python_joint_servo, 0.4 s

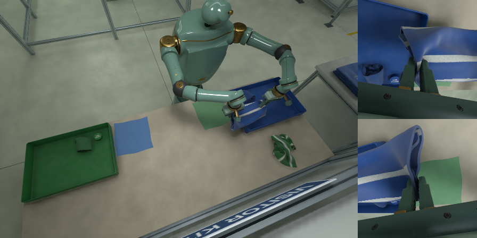R joints 92 10 -74 70 123 -112 96, 550 2 241, 0 21 -98, -1 -98 -21, 8. L joints 95 43 -81 83 132 -110 76, 550 227 244, 0 -21 -98, -2 -98 21, 10. Torso joints 332. Base. Camera 878 -485 1094, -42 18 -89, 33 94 4
right.servo_j([1.603, 0.172, -1.295, 1.219, 2.143, -1.954, 1.678])
right.gripper.move(0.008)
left.servo_j([1.667, 0.747, -1.407, 1.456, 2.310, -1.916, 1.318])
left.gripper.move(0.010)
torso.move(0.332)
base.move(0.000, 0.000, 0.000)

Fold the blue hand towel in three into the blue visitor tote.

right.servo_j([1.603, 0.171, -1.296, 1.216, 2.143, -1.957, 1.676])
right.gripper.move(0.005)
left.servo_j([1.667, 0.745, -1.408, 1.454, 2.309, -1.917, 1.320])
left.gripper.move(0.007)
base.move(-0.001, 0.102, 0.000)
